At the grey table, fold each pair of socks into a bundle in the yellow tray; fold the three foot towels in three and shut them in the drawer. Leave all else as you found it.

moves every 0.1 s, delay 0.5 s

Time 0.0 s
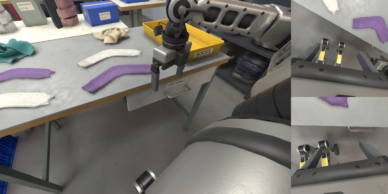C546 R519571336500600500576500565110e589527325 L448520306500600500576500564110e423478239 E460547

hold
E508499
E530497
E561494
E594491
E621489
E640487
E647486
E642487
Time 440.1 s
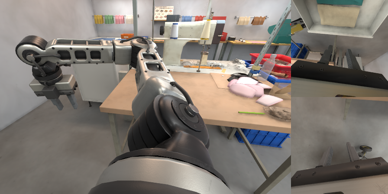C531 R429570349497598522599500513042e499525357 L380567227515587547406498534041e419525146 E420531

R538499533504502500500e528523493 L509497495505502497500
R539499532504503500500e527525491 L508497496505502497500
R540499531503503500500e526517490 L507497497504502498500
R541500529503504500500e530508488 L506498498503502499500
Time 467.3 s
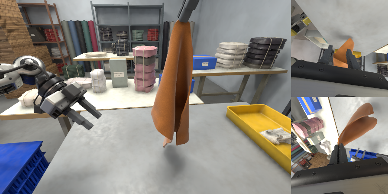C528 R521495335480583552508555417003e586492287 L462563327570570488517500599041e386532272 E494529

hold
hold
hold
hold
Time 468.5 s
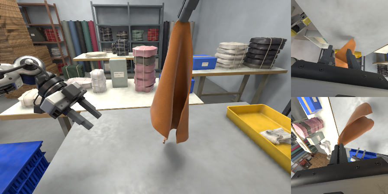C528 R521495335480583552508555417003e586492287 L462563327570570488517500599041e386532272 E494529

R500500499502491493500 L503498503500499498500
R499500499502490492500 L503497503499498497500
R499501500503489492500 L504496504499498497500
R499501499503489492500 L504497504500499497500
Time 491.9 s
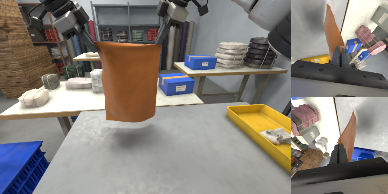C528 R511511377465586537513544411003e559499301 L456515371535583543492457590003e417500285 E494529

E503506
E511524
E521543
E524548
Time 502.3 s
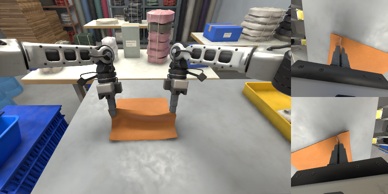C540 R526593337493590457504458410002e574531305 L470594333511590458497543590003e419526303 E500540

R500502501 L499502501499500500500
hold
hold
hold
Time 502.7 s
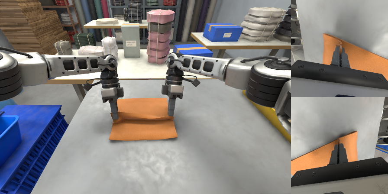C540 R526601340493587452503452412002e566538306 L470602336511587453497548588003e425532305 E500540

R501501503499500499500 L500500504499500500500
R501502507498500499500 L500500508497500500500
R500504508497500500500 L499501509497500500500
R500503507497500500500 L499501508497500500500
R500501504
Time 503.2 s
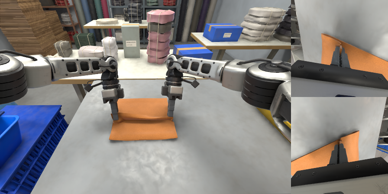C540 R526602340493587452503452412002e565538306 L469602336511587452497548587003e425533305 E500540

L500501501
hold
hold
R500500501500500500510 L499500501501500500510
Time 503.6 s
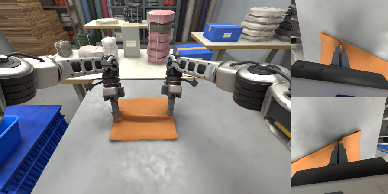C540 R526603343492586449503449414002e557541307 L469602339511585449497551586003e432536306 E500540

R500501503501500500500 L499501502502500500509
R499502505504500500500 L500501505504500500500
R499502508506500500500 L500502508506500500500
R499501512508500500500 L499502512508500501500
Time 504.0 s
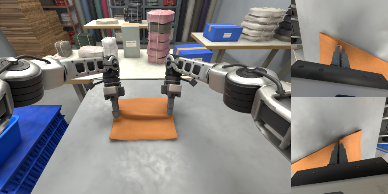C540 R526603344493585448503448414002e556541307 L469603340511585448497552585003e432536306 E500540

R499502515510499499500 L499502515510500501503e499492501
R500502517511499499500 L500502517511500501500e500490501
R499502518510500500503 L500501518511500501503e500493501
R499501519510500500500 L500501518510501501500
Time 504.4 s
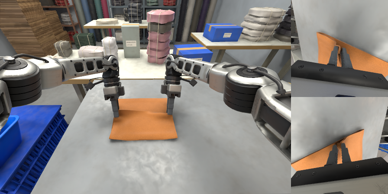C540 R526603346493588453503453412012e556541307 L469603342511588453497547588012e431535306 E500540

R499499519511500500508 L499499518510501501508
R499496519512500500500 L498496519511500502500
R498493519512499499514 L497493521512500502514
R498491519511499499500 L496491523511500501500
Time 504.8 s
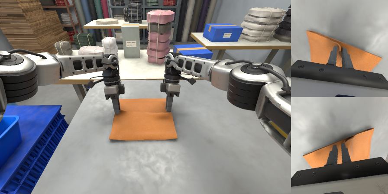C540 R525604353494594466503466406015e557539307 L469604349509594468496533594016e431532306 E500540

R498492518509500499510 L496491524509500501510
R499496517507500499500 L498496522507500502500
R499500516506500499500 L499500518506500502500
R500501510 L500502510
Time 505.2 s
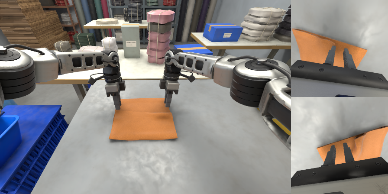C540 R525603361494598481503481402036e558537307 L468603356507598481497519598037e431531306 E500540

hold
hold
hold
R498499492501500501497 L501498492501500499496
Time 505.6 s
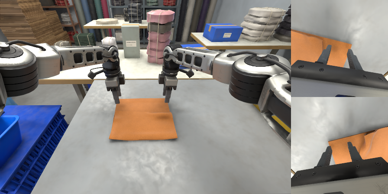C540 R524601369496600494504494400047e555535307 L467600367504600495496505600048e434530307 E500540

R497497483e532485499 L504496483502500499490
R496494474502500502500e538482496 L506494475502500498500
R495494469502500503500e538484494 L507493469502500497494
R495495466501500504485e535487492 L507494467502500497500
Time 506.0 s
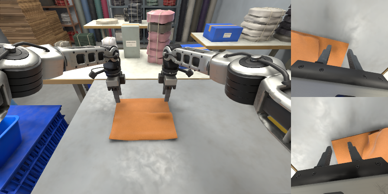C540 R524601370496600495504495400047e554535307 L467601368504600495496505600048e435530307 E500540

R494495465501500504481e529488492 L508495467502500497493
R494498465501500503500e524490492 L508498466501500497500
R494500466500500502493e518491493 L508501466500500497494
R494503466499500502500 L508504466
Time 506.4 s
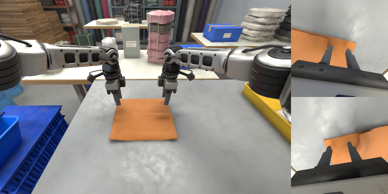C540 R523599360494600499504499400044e570529306 L469599358507600499496501600032e423523304 E500540

R495505467499500502495 L508506467500500498495
R497511468499500502500 L506510469
R498515472500500502500 L504514472499500498500e495499497
R498516480 L502516481e497503499
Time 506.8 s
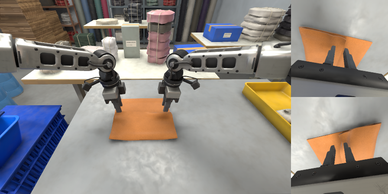C540 R520598345489599500503501400018e581524302 L473598343511599501496499600019e414518300 E500540

R500514489 L501514489e500505501
R500509495 L500509495
hold
hold
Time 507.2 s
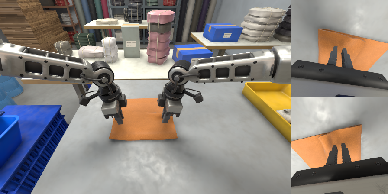C540 R518601332487599500503501400013e585523300 L475601331513599502496499600014e411517298 E500540

hold
L500501500
R500501500
L500500500
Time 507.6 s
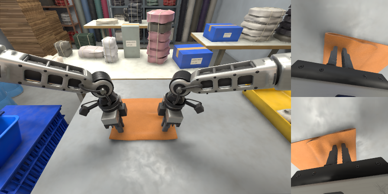C540 R518606328486599500503501400013e587525300 L476606326514599501496500600014e410518298 E500540

L500500500
R500500498 L500500499
R500501496 L500501496
R500501494 L500501494
R500501493 L500500493
R501500493 L500500492
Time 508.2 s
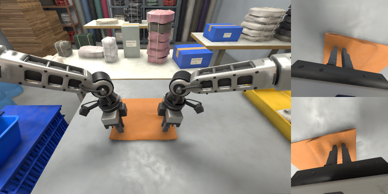C540 R518606328486599500503501400013e587525300 L476606326514599501496500600014e410518298 E500540

R501501493 L501501493
R500501493 L501502493
R500501493 L500502493
R500501493 L500501493
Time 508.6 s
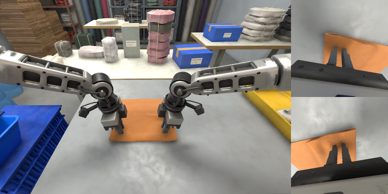C540 R518606326486599500504501400013e588525299 L476606324514599501496500600014e410518297 E500540

R500501493 L501501493
R500501494 L500501495
hold
hold
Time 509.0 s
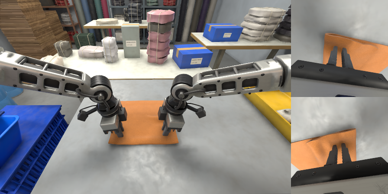C540 R518606323486599500503501400013e589525299 L476606321514599501496499600014e409517297 E500540

hold
R500493500499499500500 L500493502500501500500
R500486500499497500509 L500486505
R499487501500492499500 L501486510
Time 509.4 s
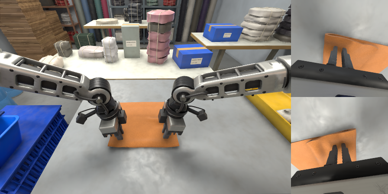C540 R518606320486599500503501400013e589525298 L476606319514599501496500600014e409517297 E500540

R498493501500486499508 L502492513
R496496501500483499500 L503495516500500501500
R495497500501482498508 L503497517
R493497500501482498500 L505497518
R492498500501482498507 L505498519
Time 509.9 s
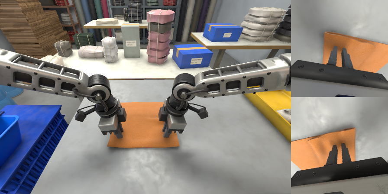C540 R518602320486599499507500400022e589523298 L476603321514599501497500600014e409515296 E500540

R492499500501482498500 L506499519500500501500
R492499500500483498508 L506499519
R492499501500483499500 L507499518
R492500500501483499509e488497504 L507499517
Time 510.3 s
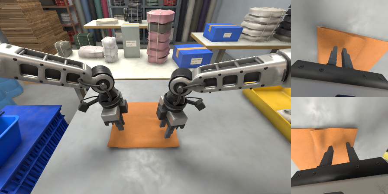C540 R517601320490599497532500405038e586523300 L477601328513599501497500600014e412516298 E500540

R491500500501483499500 L507500516500500501500
R490500501501482499508 L508500516
R490500501502482499500 L509501516
R489500500502483499509 L510501516500500501500
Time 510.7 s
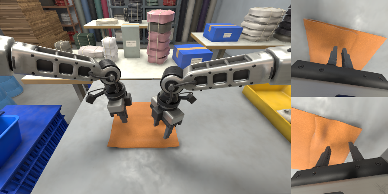C540 R513600321493600495556500417053e581523302 L480600336512599500497500600014e417518301 E500540

R488501500501483499500 L511502515
R488502501501482500509 L512502515501500501500
R488502501502482500500 L512503514501500501500
R489502500502483499508 L513503513500500501500
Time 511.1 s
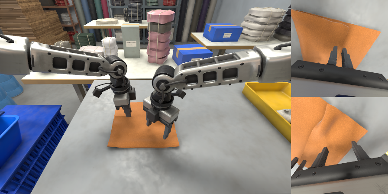C540 R509600321496600495577500436070e576523303 L483600343511599500497500600014e423521303 E500540

R490503500501483499500 L511504513500500501500
R491503501501483500508 L510505511
R493506501501483500500 L508507509500500501500
R495508501501483500504 L507509507500500502500
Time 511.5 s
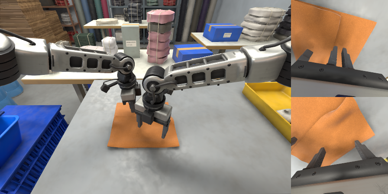C540 R504601321498600497591500459088e571524305 L488601350510600500497500600014e432524306 E500540

R497510501501486500500 L505511505501500502500
R498509500500490500500 L503510503501500502500
R499506500500495500500
L500502500
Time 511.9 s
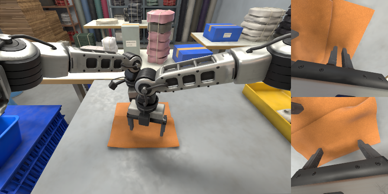C540 R500602321500600499598500481104e567525306 L493602354509600500497500600014e438526307 E500540

hold
hold
hold
L500500500
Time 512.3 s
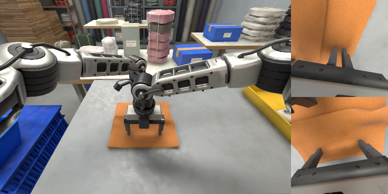C540 R498605321500600499600500502108e565527306 L495606357506600500497500600014e444530307 E500540

R500501500 L500501500
R500502500
L500502500
R500501497
R500501495
R500502494
R500502493 L500502500
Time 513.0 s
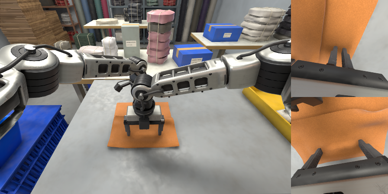C540 R498606322500600500600500503108e565528306 L495607357506600500497500600014e444530307 E500540

R500501493
R500501493
R501502493
R501502493
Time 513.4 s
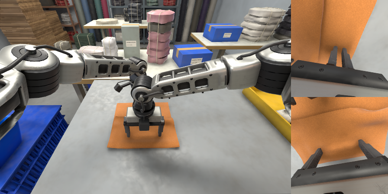C540 R498606320500600500600500503108e565528306 L495607357506600501497500600014e444531307 E500540

R501502493
R500502493
R500501493
R500502492 L500502501
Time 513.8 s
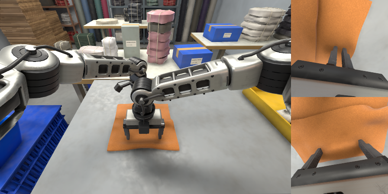C540 R498606318500600500600500503108e565528306 L495608357506600500497500600014e444531307 E500540

R501502495
hold
hold
hold
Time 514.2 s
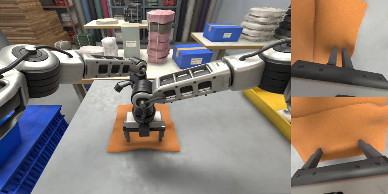C540 R498606315500600500600500503108e566527306 L495608357506600500497500600014e444531307 E500540

L500503500
L500504500
hold
hold
L500504501
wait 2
R500502498 L500505500
R500502496
R501502494
R501502494
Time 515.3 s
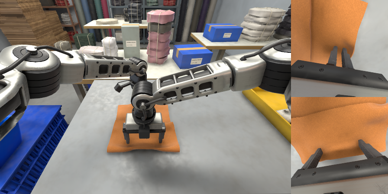C540 R498606314500600500600500503108e566527306 L495608357506600500497500600014e444531307 E500540

R501502494
R500502494
R500502494
R500501494
R500501494
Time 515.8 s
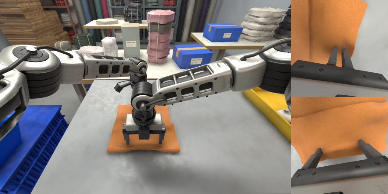C540 R498606313500600500600500503108e566527306 L495608357506600500497500600014e444531307 E500540

R501502495
R501502496
hold
hold
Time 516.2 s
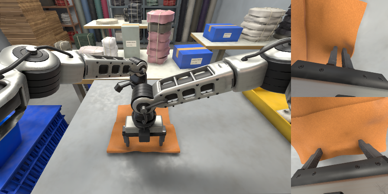C540 R498606311500600500600500503108e566527306 L495608357505600501497500600014e444531307 E500540

R500502499
hold
L500504500500500500503
R500500499 L499497500
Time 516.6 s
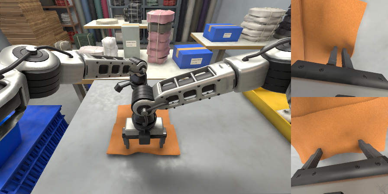C540 R499606309500600500600500503108e566527306 L495608357506600501497500600014e444531307 E500540

R500497499499500500497 L497489501500500499509
R500491499499501500500 L487484501500500499500
R500484500500504500492 L476486500499501500505
R502485503500509500495 L473491500
R505490507499514500497 L477495499499500500504
R510495511499517500500 L481498499499500500500
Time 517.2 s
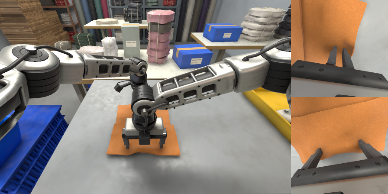C540 R499606309500600500600500503107e567526306 L495607357505600500497500600025e443529307 E500540

R513497514499518500494 L482498499499500500505
R514498517499518500500 L484498499
R515498519500517500493 L486499499499500500504
R515499519500517500500 L488500499
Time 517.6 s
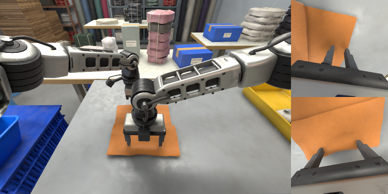C540 R499601309500600499600500493099e569524305 L485601357506600500498500600034e434526306 E500540

R514499519499518500495 L489500499499500501500
R513500519499518500500 L491500500499500501500
R512500518500517500495 L493500500
R511501518500517500500 L493501500
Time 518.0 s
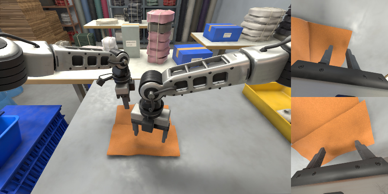C540 R505599316499600498594500467081e574523304 L478600356506600499498502600043e428525305 E500540

R511501519500517500495e502497499 L494501500499500500503
R511501519500517500500e500498500 L495501500
R510500520500517500495 L495501500
R510500520500517500500 L495501499500500501500
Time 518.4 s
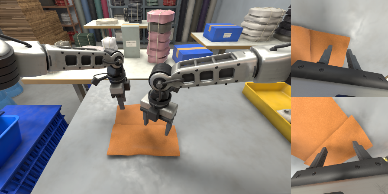C540 R511599324498600497582500443071e578524303 L473600356505600497498503600043e425525305 E500540

R510500522500518500495 L495501500
R509501522500518500500 L496501500
R508501521500517500495 L497501500500500500503
R508501521500517500500 L497501500
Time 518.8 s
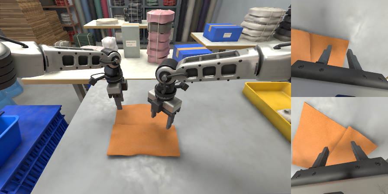C540 R516599333498600497564499423061e579524303 L471601356505600496498504600046e424525304 E500540

R508502522500517500500 L498501500
R507504522499517500500 L498503500
R506505522498517500497 L498503500
R504506519498514499500 L499502500
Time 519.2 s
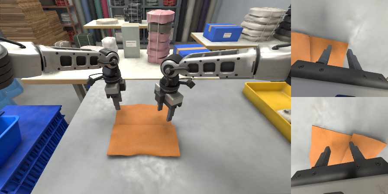C540 R520599342497600498541499409051e578525303 L469601356505600496498504600047e423525304 E500540

R503505514498510499500 L500502500
R501503507499506500500
hold
hold
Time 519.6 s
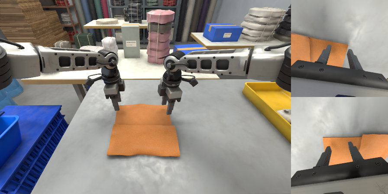C540 R523600352496600497516497401048e574528305 L468602356505600496498504600049e422526304 E500540

hold
R500504501 L501504501500501500497
R500508502501501500497 L502508502
R499511502 L503510503499501501500
